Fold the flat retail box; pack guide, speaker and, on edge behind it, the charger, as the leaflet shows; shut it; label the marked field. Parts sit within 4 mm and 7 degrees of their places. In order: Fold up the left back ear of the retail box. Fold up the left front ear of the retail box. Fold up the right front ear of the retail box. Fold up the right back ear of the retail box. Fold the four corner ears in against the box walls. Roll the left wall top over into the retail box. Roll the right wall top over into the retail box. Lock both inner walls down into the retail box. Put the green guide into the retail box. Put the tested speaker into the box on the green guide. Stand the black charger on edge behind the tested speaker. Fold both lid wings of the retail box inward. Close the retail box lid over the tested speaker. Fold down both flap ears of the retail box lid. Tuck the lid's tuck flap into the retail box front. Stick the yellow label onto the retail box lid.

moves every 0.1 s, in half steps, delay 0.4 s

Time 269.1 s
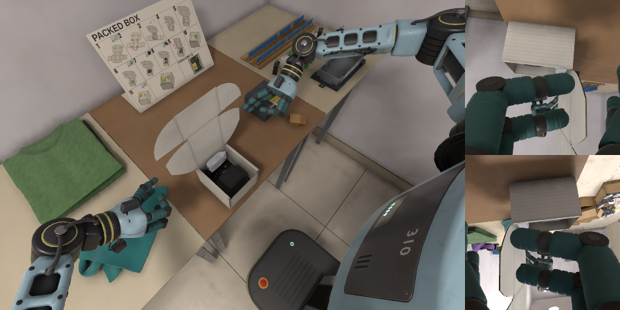C560 R523628354452564440572489431043t519424627i519484606m481484606r481425627e619571362 L458628287558564550428511569043t519575627i519516606m481516606r481576627e456571192

R416510528503500503500 L469510583503502503500
R428504490 L508504574
R458498458 L541498546
R486496444 L556496517
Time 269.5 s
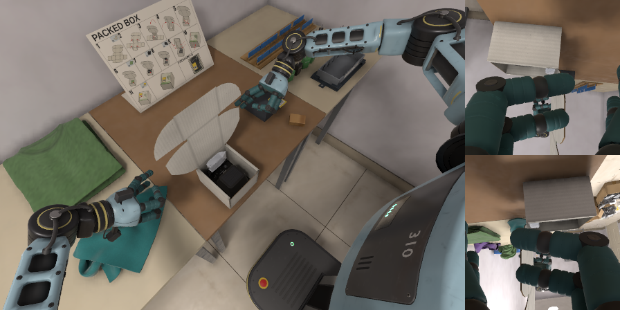C560 R513629362452564440573490432043t519424627i519484606m481484606r481425627e604573363 L449630297559564550430510571043t519575627i519516606m481516606r481576627e454573208

R504496448 L552494497
R512496458 L543496489
R516496467 L535498483
R522498468 L533498479
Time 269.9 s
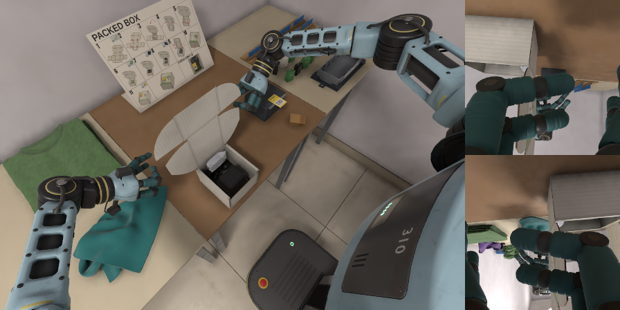C560 R501631360452564440573491432043t519424627i519484606m481484606r481425627e597574363 L450631308559564550431508572043t519575627i519516606m481516606r481576627e454574216

R523496462m500501502 L540496478m500498502
R525494454m500502504 L546496478m500497504
R521490445m500503506e520486500 L555490482m500496506
R512484437500498500500m500504506 L562484489498502500500m500497506
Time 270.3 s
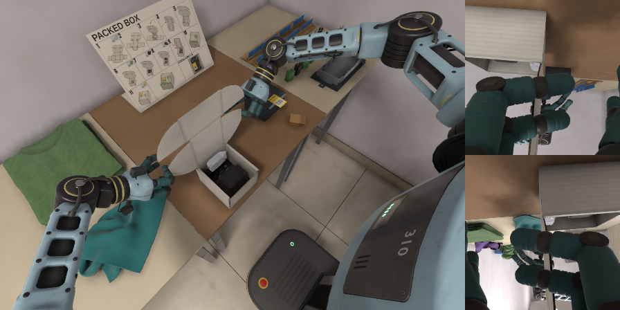C560 R503630353451564441572492431043t519424627i519484606m481483604r481425627e602573363 L457630306558564550430508571043t519575627i519516606m481517604r481576627e454573210

R498480434495492497500 L565480502495508495500
R488480436491486494500m500501501 L564480514494514490500m500500501
R478486444487484493500m500499496 L554486524492516488500m500502497
R471492455489484493500m500497494 L545492529494514488500m500504494
